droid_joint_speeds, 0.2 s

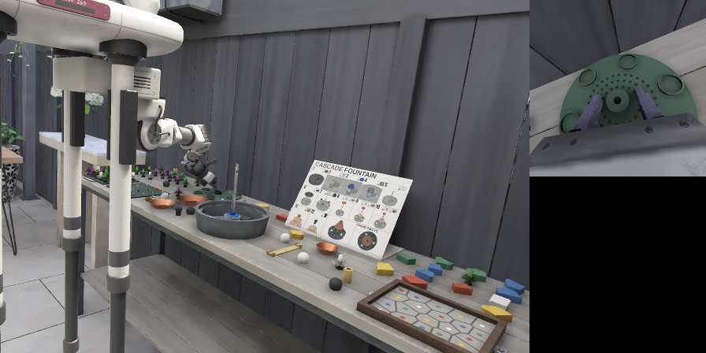R joints -21 88 -122 47 -124 63 101, 908 411 32, 75 -14 -65, -19 -98 -1, 57. Torso joints 688. Base. Camera -300 -1004 446, 73 67 -17, 69 -72 11

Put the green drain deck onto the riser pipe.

[-0.04, -0.08, -0.02, -0.09, -0.03, -0.05, 0.01, 0.48, 0.000, 0.000, 0.000, 0.00]
